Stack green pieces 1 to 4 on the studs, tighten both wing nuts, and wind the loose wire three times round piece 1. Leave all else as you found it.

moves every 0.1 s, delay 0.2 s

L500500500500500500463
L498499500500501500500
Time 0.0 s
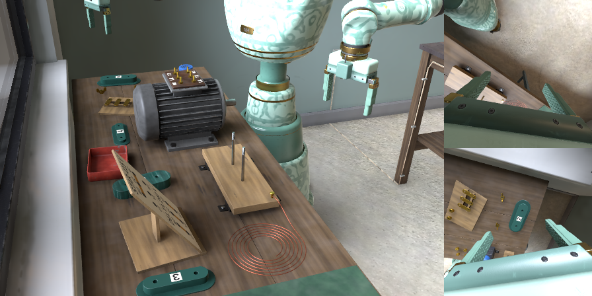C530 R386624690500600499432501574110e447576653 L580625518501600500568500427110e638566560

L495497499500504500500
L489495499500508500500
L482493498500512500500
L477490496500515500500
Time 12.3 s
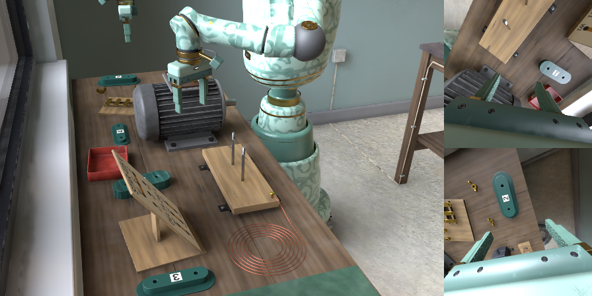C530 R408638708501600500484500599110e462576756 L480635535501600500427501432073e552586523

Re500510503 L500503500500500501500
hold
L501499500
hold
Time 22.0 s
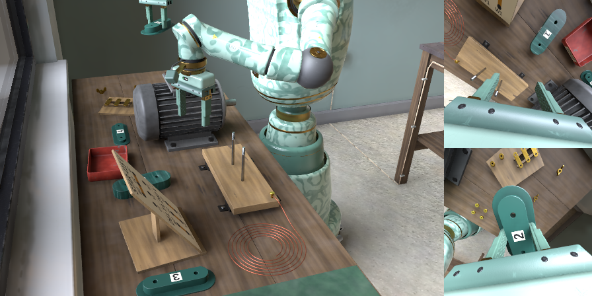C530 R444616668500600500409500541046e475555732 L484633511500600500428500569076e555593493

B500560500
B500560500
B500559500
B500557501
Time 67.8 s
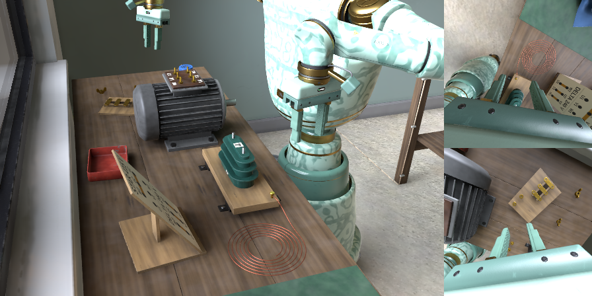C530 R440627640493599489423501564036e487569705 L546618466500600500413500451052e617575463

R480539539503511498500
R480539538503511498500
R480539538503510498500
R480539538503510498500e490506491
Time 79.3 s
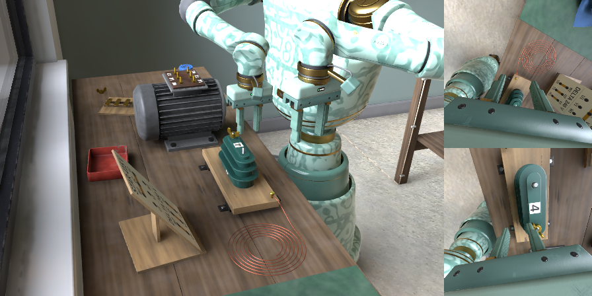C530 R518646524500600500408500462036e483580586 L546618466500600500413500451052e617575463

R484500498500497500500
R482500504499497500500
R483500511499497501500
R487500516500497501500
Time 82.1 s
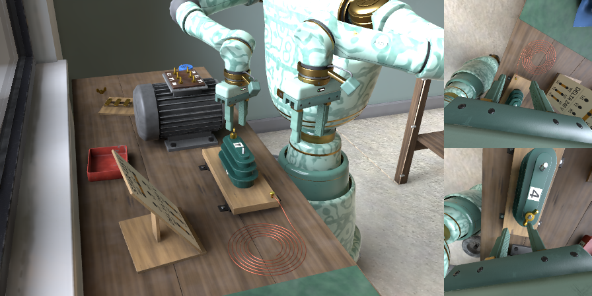C530 R512646533500600499426499433036e475582595 L545618466500600500413500451052e617575463

R513499486500497499500
R508499484500496499500
R501500484500496500500
R494500486500497500500
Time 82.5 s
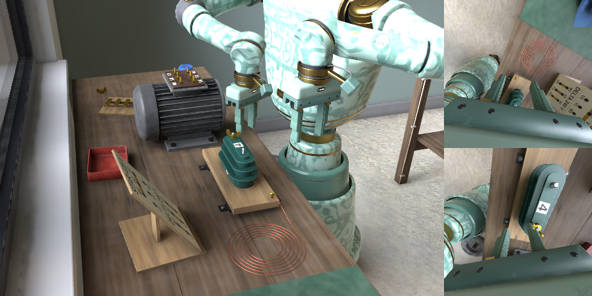C530 R518646528500600500429500430036e480583590 L546618466500600500413500451052e617575463

R488499491500497500500
R484499496499496500500
R482500503499497500500
R482500509499497500500
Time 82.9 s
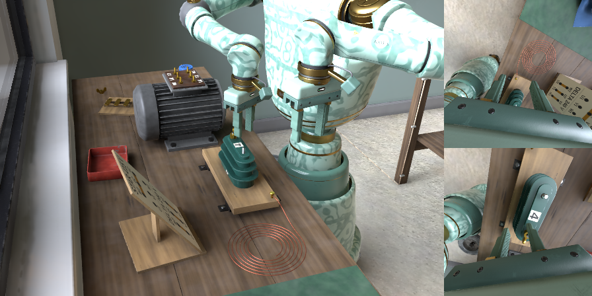C530 R514646524500600500433500426035e481584589 L546618466500600500413500451052e617575463

R484500514500497501500
R489500518500497501500
R495500512
R500501498500499500500
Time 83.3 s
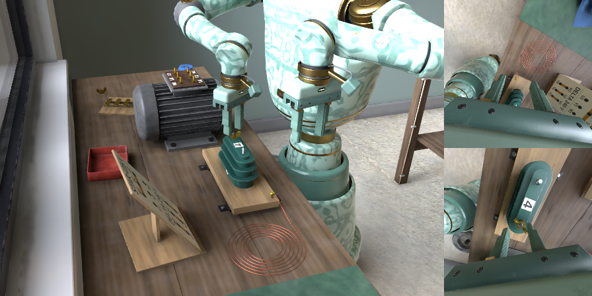C530 R507646529500600499436500423036e476584594 L545618466500600500413500451052e617575463

R503503489
R505504487
R504504490
R503503494500500500500
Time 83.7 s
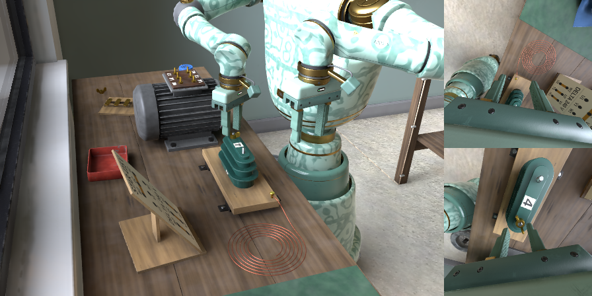C530 R508647526500600500437500422036e478585592 L546619466500600500413500451052e617575463

hold
hold
R500500500500500500464
hold
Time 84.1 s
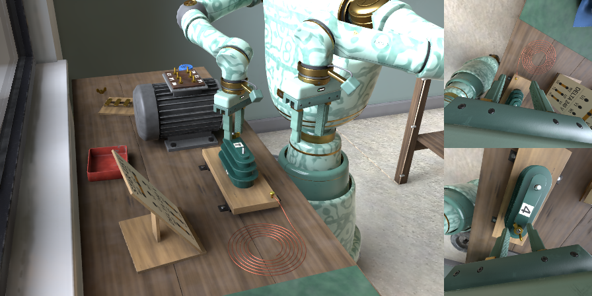C530 R509648524500600500437500422036e480586591 L546618466500600500413500451052e617575463

hold
hold
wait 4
R501500501500509500500
R501500501500520500500
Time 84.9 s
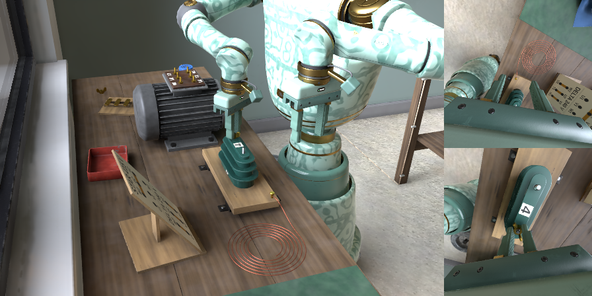C530 R508648524500600500437500422017e480586591 L546618466500600500413500451052e617575463

R501500501500531500500
R501500501500540500500
R501500501500544500500
R501500501500545500500
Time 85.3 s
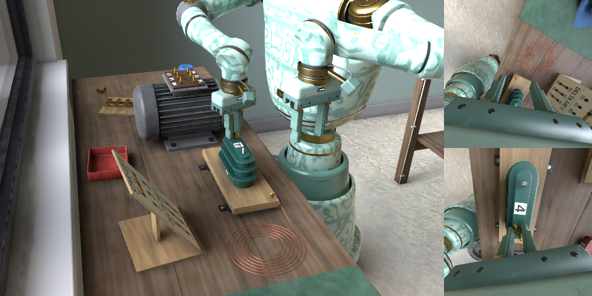C530 R508648524500600500410500456017e479583590 L546618466500600500413500451052e617575463

R501499500500545500500
R501499500500546500500
R501499501500546500500
R501499501500544500500
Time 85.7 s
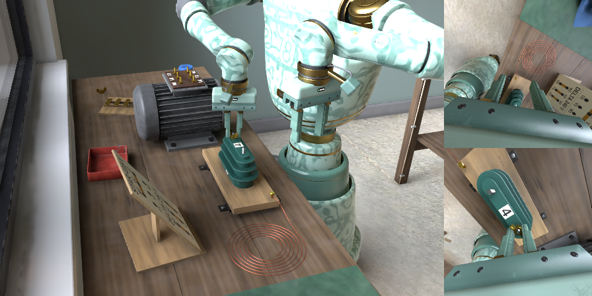C530 R508649524500600500402500521017e480578589 L545618466500600500413500451052e617575463

R501499501500537500500
R501499501500528500500
R501499501500516500500
R501499501500508500500
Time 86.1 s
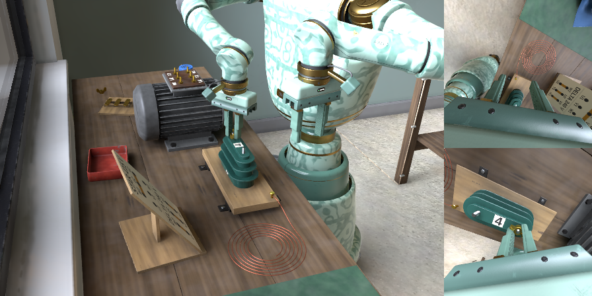C530 R508649524500600500425500566017e480574588 L545619466500600500413500451052e617575463

hold
hold
R501499501500510500500
R501499501500515500500
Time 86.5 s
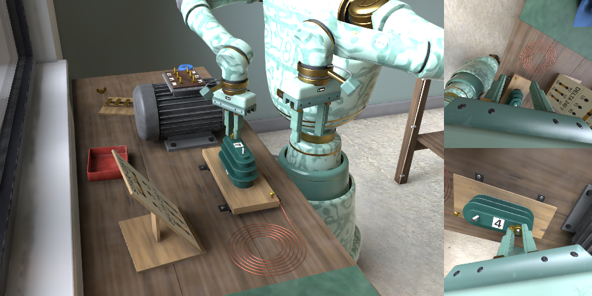C530 R508649524500600500428500569017e480574588 L545618466500600500413500451052e617575463

R501499501500512500500
R501499501500507500500
hold
hold
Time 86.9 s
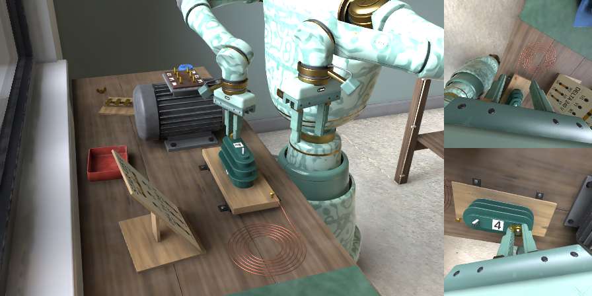C530 R508649524500600500436500577018e481573588 L545618466500600500413500451052e617575463

R501499501500501500526
R501499501500498500500
R501499501500493500500
R500499500500489500500
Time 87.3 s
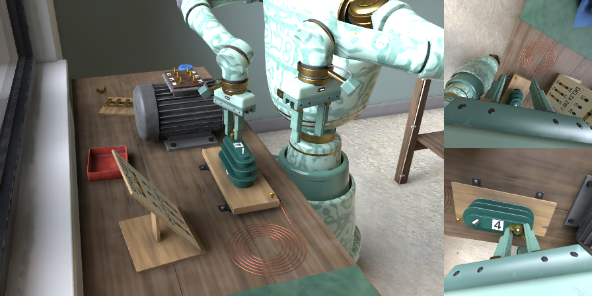C530 R509648525500600500434500576044e480573588 L546618466500600500413500451052e617575463

R500500500500490500500
R500499500500492500500
R500496500500494500500
R500493501500493500500
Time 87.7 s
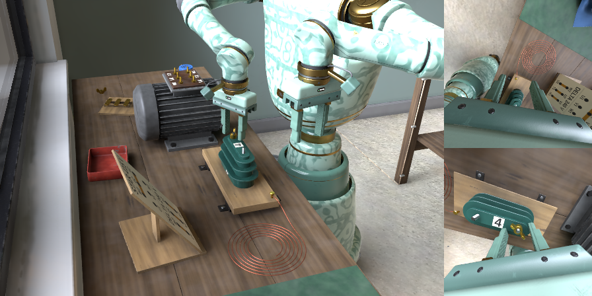C530 R509648524500600500424500565044e480574588 L546618466500600500413500451052e617575463

R499487501500490500500
R497481503500487500492
R486480510500491500500
R474480517
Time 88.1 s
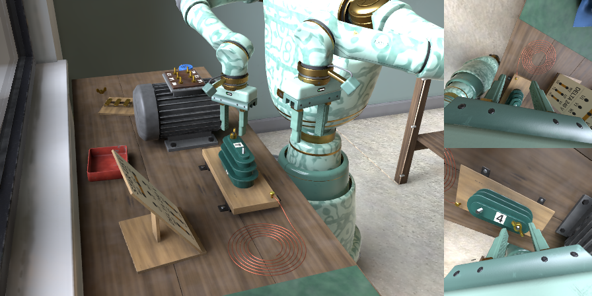C530 R508643525500600500416500554043e479572589 L546618466500600500413500451052e617575463

R464480524500502500500
R458480528500505500500
R456480530501506500500
R455480530501506500500
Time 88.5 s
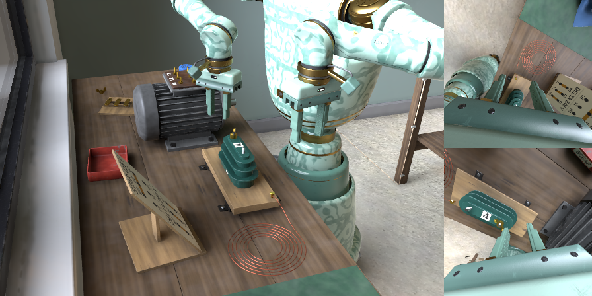C530 R494635534500600499416500554036e470566602 L545618466500600500413500451052e617575463

R456481531500507500500e483491538
R457483533500506500500e485493539
R457485535501506500500e488494538
R458487536501506500500
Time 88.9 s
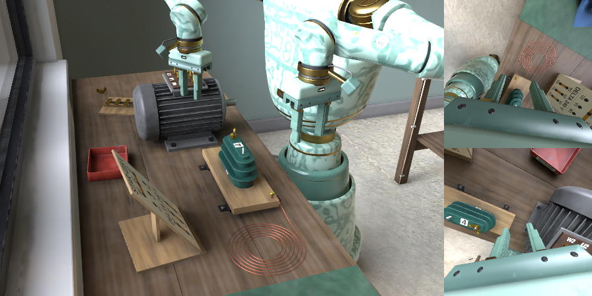C530 R475627548500600499421501562036e462561619 L546618466500600500413500451052e617575463

R460490538501507500500
R461492540501506500500
R461494541500506500500
R463496543500506501500
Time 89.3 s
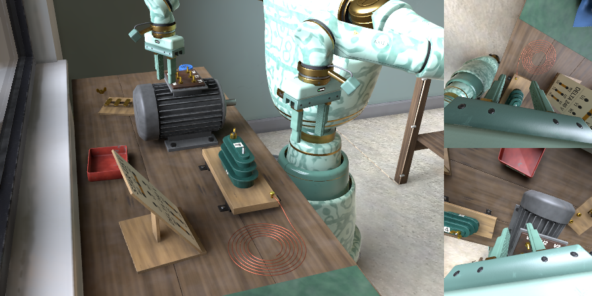C530 R457622564500600500427500569036e459560636 L546618466500600500413500451052e617575463

R464497544501506501500
R465499544501506500500
R466501545500506500500
R467503546500506500500
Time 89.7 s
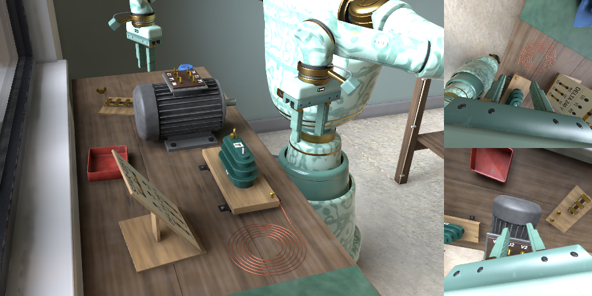C530 R442621583500600500434500575036e459561653 L546618466500600500413500451052e617575463

R468506546501507500500
R470509546501507500500
R472514546501506501500
R474518546500506501500
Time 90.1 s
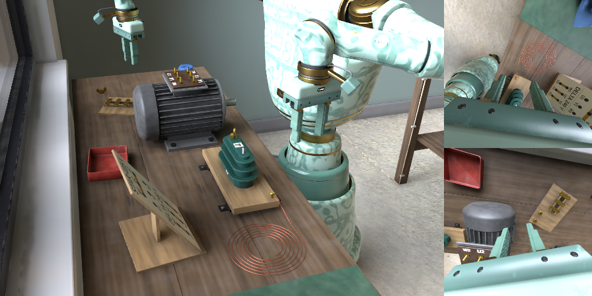C530 R428623602501600500441501581036e461564667 L546618466500600500413500451052e617575463

R476523546500507500500
R479526545500507500500
R482530544501506500500
R484532542500506501500
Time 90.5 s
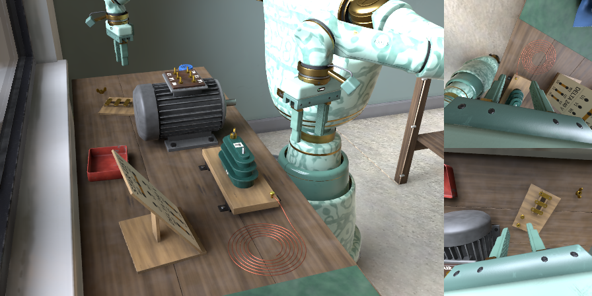C530 R417633622501600500449501586036e465570676 L545618466500600500413500451052e617575463

R485534541500506501500
R486535542500506500500
R486535542500506500500
R486535540500506501500
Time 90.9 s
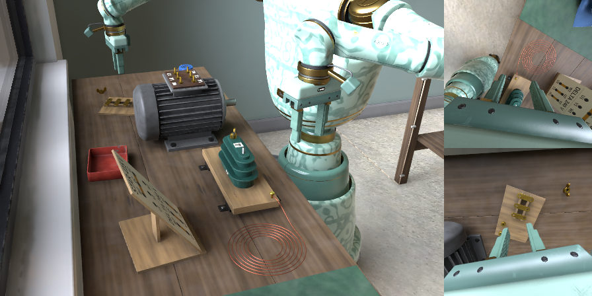C530 R410648640501600500457501590036e468576682 L546618466500600500413500451052e617575463

R487532537500505501500
R489528533500505500500
R492520523
R495512514501502501500
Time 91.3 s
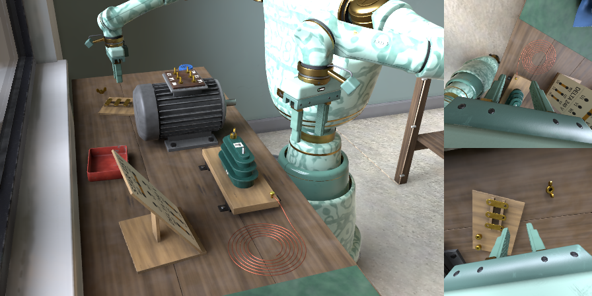C530 R405662657501600499465501594036e468583682 L546618466500600500413500451052e617575463

R498504506
R500501502
hold
hold
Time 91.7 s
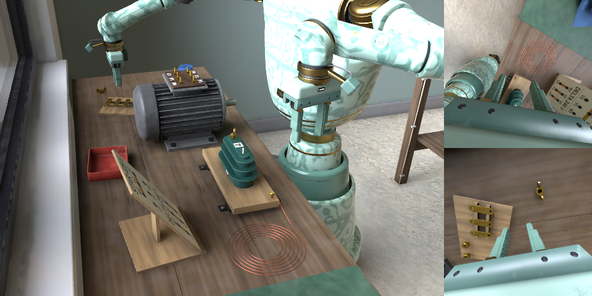C530 R404665661500600500467500594036e468585681 L546618466500600500413500451052e617575463

hold
B498496503
B495488508
B492479514
B489471519
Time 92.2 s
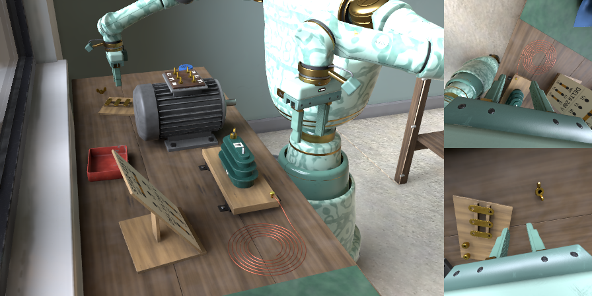C530 R403665660500600501466499594036e467585682 L547619467500600500413500450052e619575465

B487465523
B485460527
B484457529
B483455530
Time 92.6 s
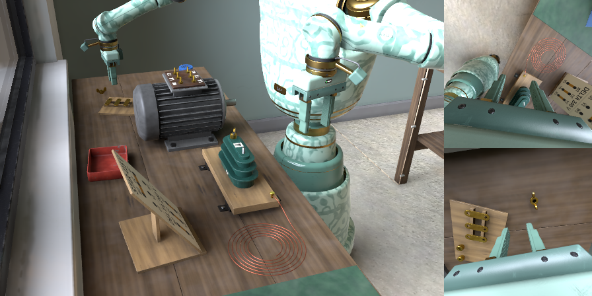C530 R397665664500600500459500591036e460585689 L553619481500600500417500445052e625575483

B483456530
B484458528
B486462525
B488468521
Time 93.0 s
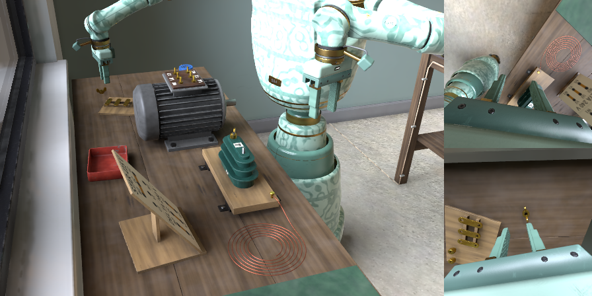C530 R389665668500600500451500587036e449585698 L561618499500600500422500438052e632575508

B490475517
B493483512
B497491506
hold
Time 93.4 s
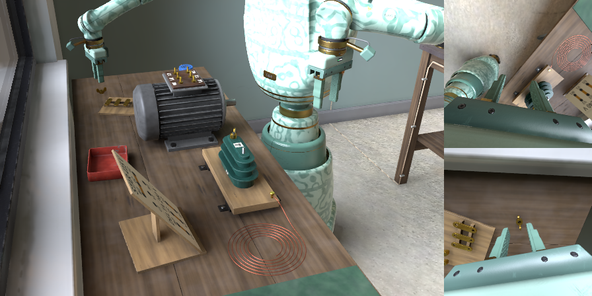C530 R384666669500600500447500585036e442585703 L564618510500600500425500433052e635575522

hold
hold
hold
hold
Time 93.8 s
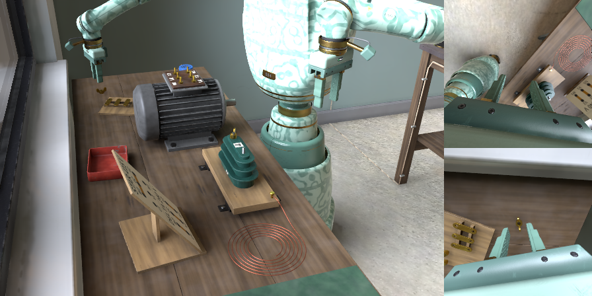C530 R383665669500600500447500585036e442585703 L564619510500600500425500433052e635575523

hold
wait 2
R501500500
R501500499
hold
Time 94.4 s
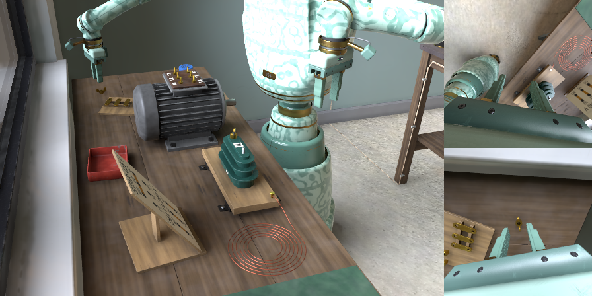C530 R383666669500600500447500585036e442585703 L564618510500600500425500433052e635575523

R500500499
hold
hold
hold
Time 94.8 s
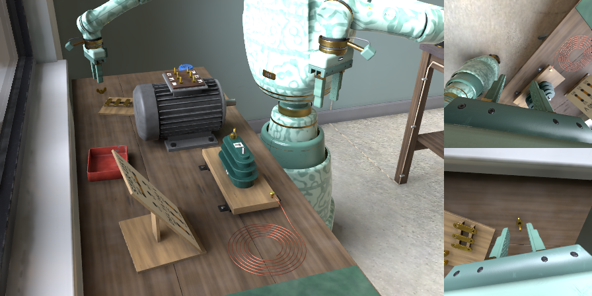C530 R383666669500600500447500585036e442585703 L564618510500600500425500433052e635575523

R501503501500501500500
R501507502500503500500
R502514503500506500500
R502520503500507500500
R502522502500506500500
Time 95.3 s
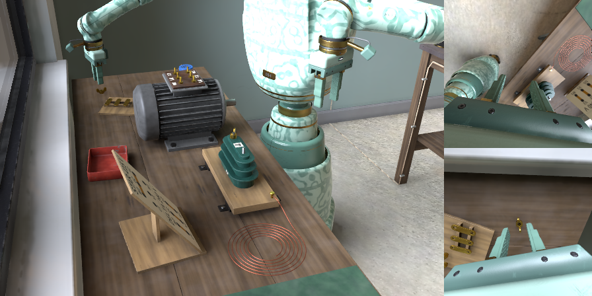C530 R384669669500600500451500587036e442586702 L564618510500600500425500433052e635575523

R501521502500504500500
R501517501
R501512501
hold
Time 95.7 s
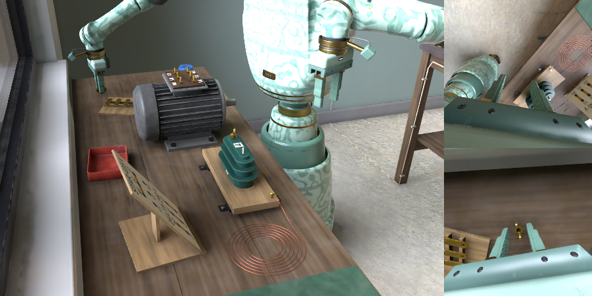C530 R384678670500600500456500590036e442591699 L564618510500600500425500433052e635575523

R500501500
R500501500500500500464
hold
hold
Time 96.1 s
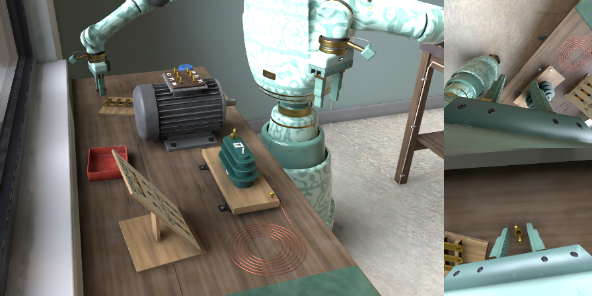C530 R384679670500600500456500590036e442592699 L564618510500600500425500433052e635575523

hold
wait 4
R500495501
R500487501
R502476499
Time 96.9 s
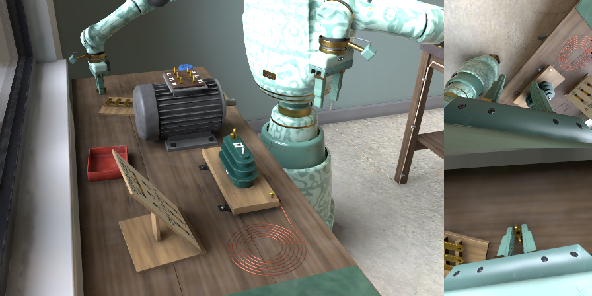C530 R384679670500600500456500590017e442591699 L564618510500600500425500433052e635575523

R505468497
R512462492
R520458487
R525456483500500500500
